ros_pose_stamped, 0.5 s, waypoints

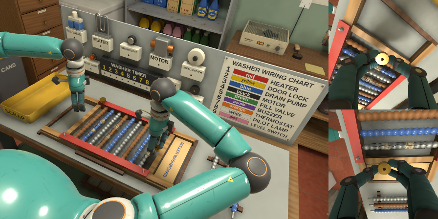R 422 -177 103, -1 -1 -100, 100 2 -1, 18, tips 0 -17 145, 12 18 147, -12 17 146. L 468 168 106, 0 -1 -100, 86 52 0, 17, tips 0 18 145, 12 -17 146, -12 -16 146. Base. Camera -75 -358 710, 73 25 -64, 41 -91 11
right_pose: {position: {x: 0.4223, y: -0.1774, z: 0.1033}, orientation: {x: 0.700, y: 0.715, z: -0.004, w: 0.001}}
right_gripper: {position: 0.0175}
right_thumb: {thumb_x: 0.0000, thumb_y: -0.0174, thumb_z: 0.1455}
right_index: {index_x: 0.0115, index_y: 0.0178, index_z: 0.1469}
right_middle: {middle_x: -0.0115, middle_y: 0.0167, middle_z: 0.1464}
left_pose: {position: {x: 0.4678, y: 0.1683, z: 0.1059}, orientation: {x: 0.492, y: 0.870, z: -0.003, w: 0.002}}
left_gripper: {position: 0.0173}
left_thumb: {thumb_x: 0.0000, thumb_y: 0.0176, thumb_z: 0.1451}
left_index: {index_x: 0.0115, index_y: -0.0170, index_z: 0.1462}
left_middle: {middle_x: -0.0115, middle_y: -0.0165, middle_z: 0.1458}
base: {forward: 0.0000, left: 0.0000, turn_left: 0.000}

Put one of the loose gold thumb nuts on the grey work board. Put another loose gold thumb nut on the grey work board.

right_pose: {position: {x: 0.5008, y: -0.1850, z: 0.1029}, orientation: {x: 0.969, y: 0.248, z: -0.001, w: 0.004}}
right_gripper: {position: 0.0026}
right_thumb: {thumb_x: 0.0000, thumb_y: -0.0045, thumb_z: 0.1405}
right_index: {index_x: 0.0115, index_y: 0.0059, index_z: 0.1419}
right_middle: {middle_x: -0.0115, middle_y: 0.0087, middle_z: 0.1434}
left_pose: {position: {x: 0.6121, y: 0.1809, z: 0.1032}, orientation: {x: 0.768, y: 0.641, z: 0.003, w: 0.004}}
left_gripper: {position: 0.0025}
left_thumb: {thumb_x: 0.0000, thumb_y: 0.0049, thumb_z: 0.1401}
left_index: {index_x: 0.0115, index_y: -0.0086, index_z: 0.1434}
left_middle: {middle_x: -0.0115, middle_y: -0.0086, middle_z: 0.1430}
